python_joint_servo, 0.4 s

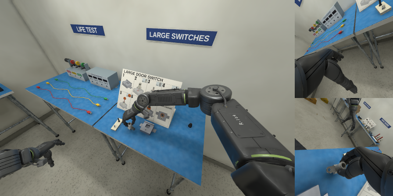R joints 88 23 -106 86 114 -41 -42, 511 22 57, 0 3 -100, -1 100 3, 13, tips 13 26 104, 20 54 105, 6 51 105, -8 33 52, -18 33 47. L joints -10 103 -27 123 33 -27 73, 416 387 36, -1 0 -100, -100 0 1, 81, tips 13 10 103, 18 -89 104, 3 -90 105, -11 -90 102, -24 -88 86. Torso joints 729. Base. Head -10 40. Camera 151 -26 564, 75 -13 -65, -17 -99 -1
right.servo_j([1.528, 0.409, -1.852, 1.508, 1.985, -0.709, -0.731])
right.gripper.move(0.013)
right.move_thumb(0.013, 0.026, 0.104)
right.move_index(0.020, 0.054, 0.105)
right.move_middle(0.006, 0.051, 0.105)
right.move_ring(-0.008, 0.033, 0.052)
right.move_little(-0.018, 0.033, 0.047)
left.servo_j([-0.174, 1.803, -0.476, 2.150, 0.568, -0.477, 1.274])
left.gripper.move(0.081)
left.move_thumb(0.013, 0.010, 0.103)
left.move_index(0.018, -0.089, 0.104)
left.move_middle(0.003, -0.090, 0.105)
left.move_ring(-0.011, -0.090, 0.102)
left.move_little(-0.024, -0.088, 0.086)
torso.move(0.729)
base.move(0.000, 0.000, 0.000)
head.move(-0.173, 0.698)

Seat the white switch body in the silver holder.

right.servo_j([1.777, 0.585, -2.113, 1.869, 1.326, -0.406, 0.536])
right.gripper.move(0.001)
right.move_thumb(0.015, 0.042, 0.099)
right.move_index(0.019, 0.045, 0.103)
right.move_middle(0.005, 0.044, 0.102)
right.move_ring(-0.008, 0.033, 0.049)
right.move_little(-0.017, 0.033, 0.044)
left.servo_j([-0.178, 1.801, -0.473, 2.149, 0.566, -0.477, 1.275])
head.move(-0.174, 0.698)
